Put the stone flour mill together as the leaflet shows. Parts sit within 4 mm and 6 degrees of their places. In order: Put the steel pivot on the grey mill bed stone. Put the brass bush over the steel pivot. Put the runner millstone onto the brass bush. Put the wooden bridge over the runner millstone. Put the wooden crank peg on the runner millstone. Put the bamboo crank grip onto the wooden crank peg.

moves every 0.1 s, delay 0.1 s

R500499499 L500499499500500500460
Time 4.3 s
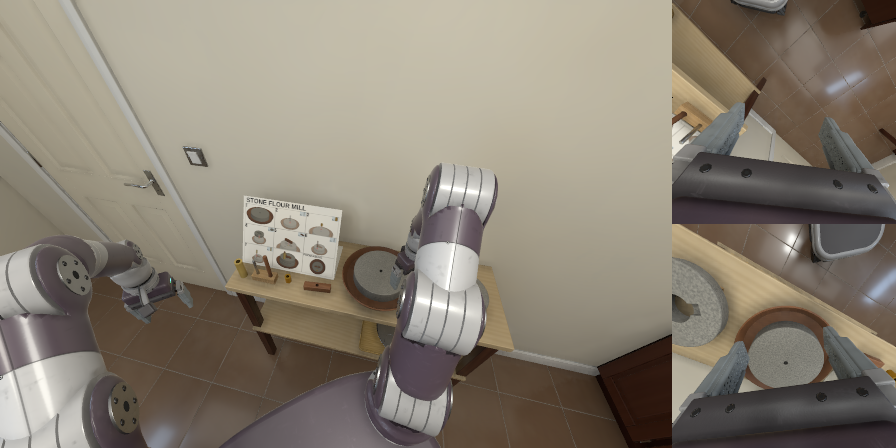C544 R557670361500600499410499457094e544555322 L384662331500600500410500456094e413561285 E475544

L494501492500500500460
L486505481500500500460
L477508470500500500475
L470510461
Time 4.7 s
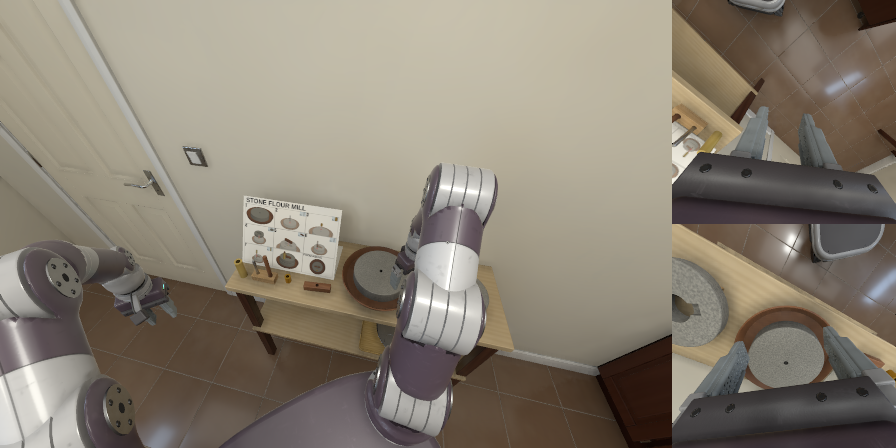C544 R556670361500600499410499457094e544555321 L378664324500600500410500456029e409561281 E475544

L467512456
L466511456
L466511456
L466512456
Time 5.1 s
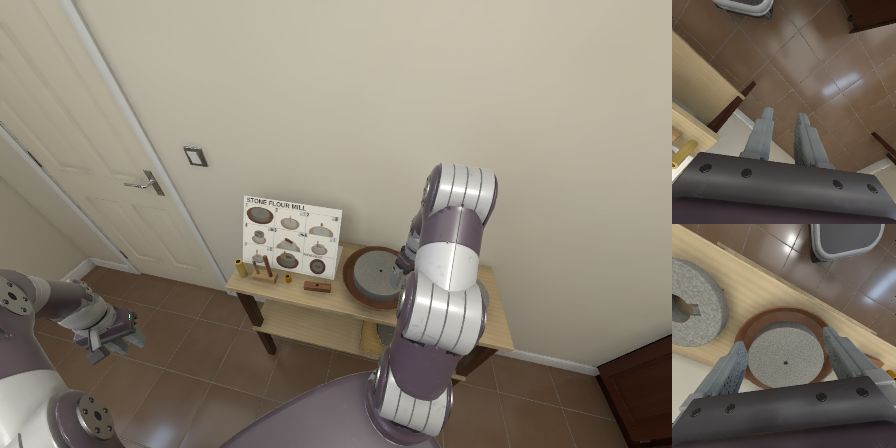C544 R557670361500600499410499457094e544555322 L366668307500600500410500456029e403561276 E475544

L466512456
L466512456
L466512456
L466512456
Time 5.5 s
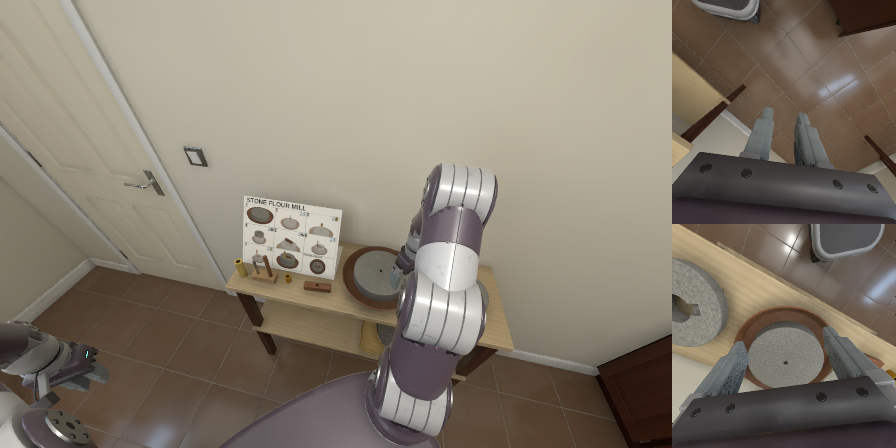C544 R557670361500600499410499457094e544556322 L351674289500600500410500456029e392565267 E475544

L466512457
L465512456
L469511461
L476509468
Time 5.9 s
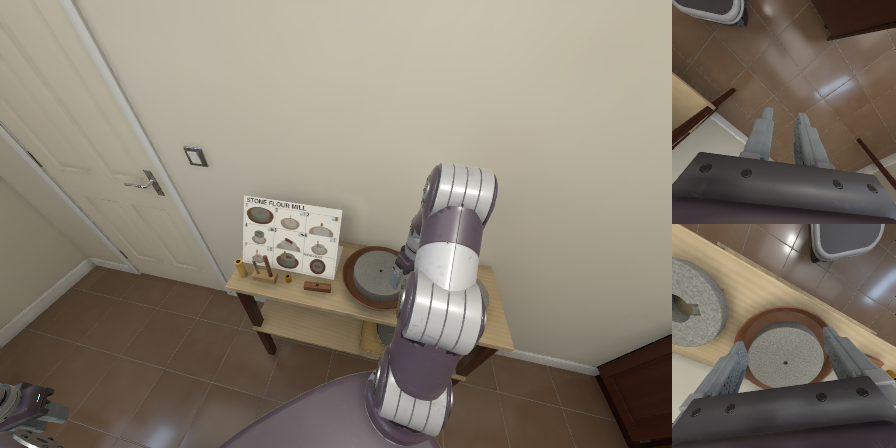C544 R557670361500600499410499457094e544556322 L337679270500600500410500456029e383571257 E475544

L485505479500500501500
L494501491
hold
hold
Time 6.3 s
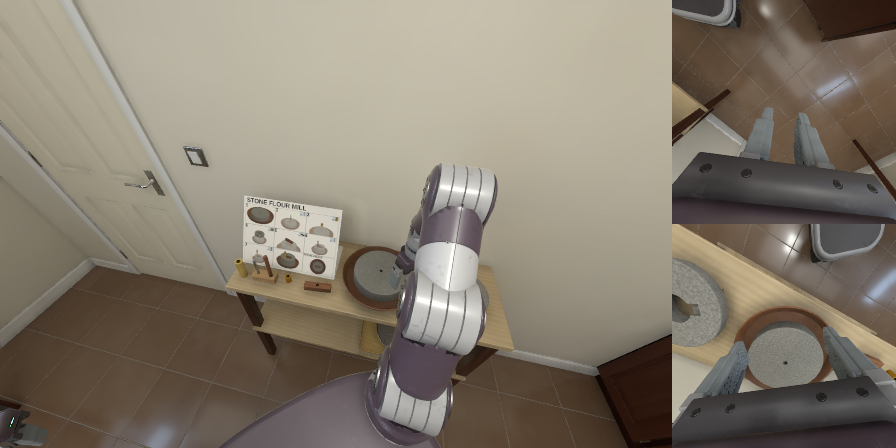C544 R557670361500600499410500457094e544556322 L331682263500600500410500456029e378575251 E475544

hold
hold
hold
L501498499
L501498499
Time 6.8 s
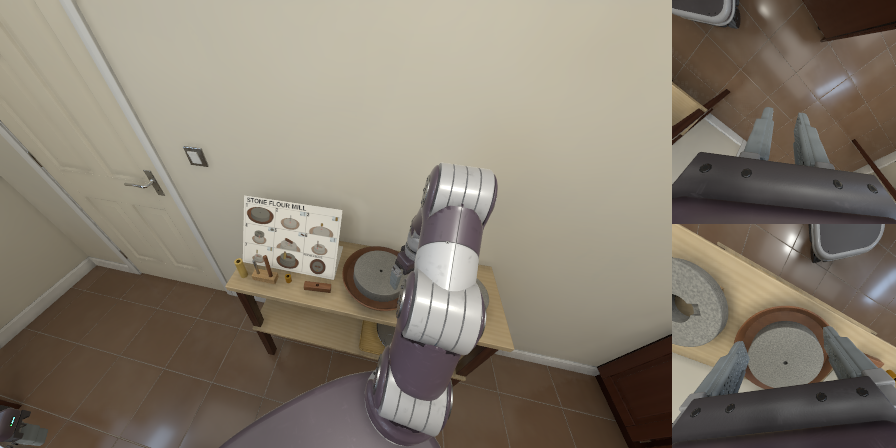C544 R557670361500600499410500457094e544556322 L331682263500600500410500456029e379575252 E475544

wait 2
B500500499
B503497493
B507491481
B512484468
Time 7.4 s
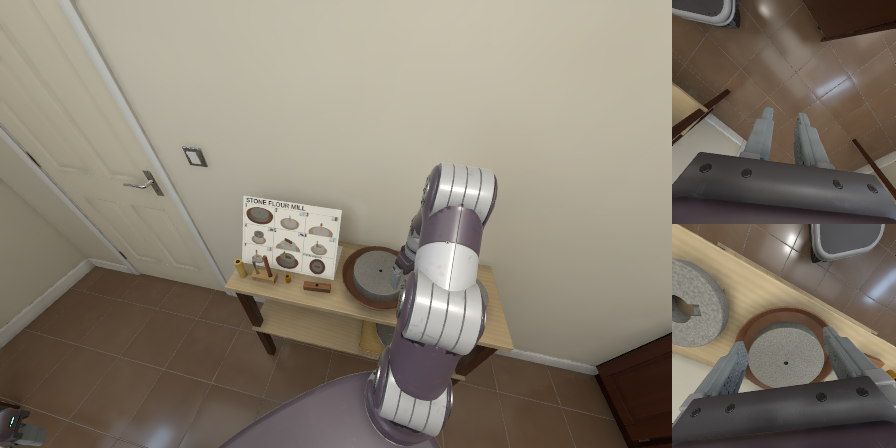C544 R557669361500600499410500457094e545556323 L331682263500600500410500456029e379575252 E475544

B515479457
B519474446
B522470437
B524466430
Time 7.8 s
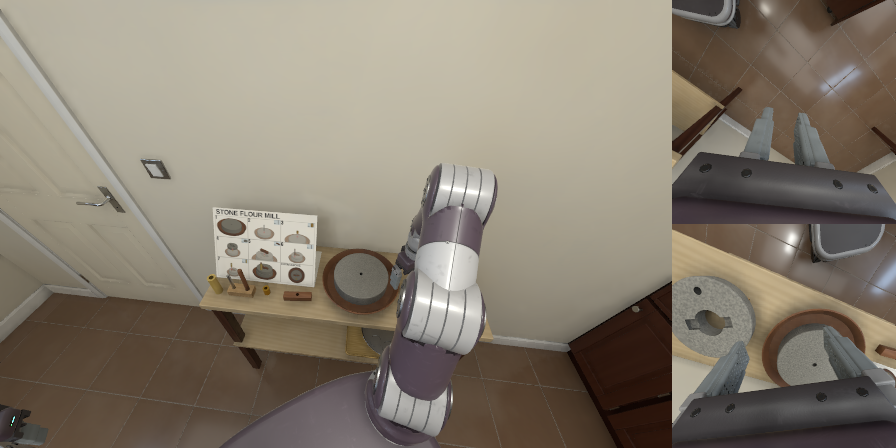C544 R557670361500600499410500457094e545556323 L332681264500600500410500456029e379574252 E475544

B525464425
B525464425
B526463424
B524464427
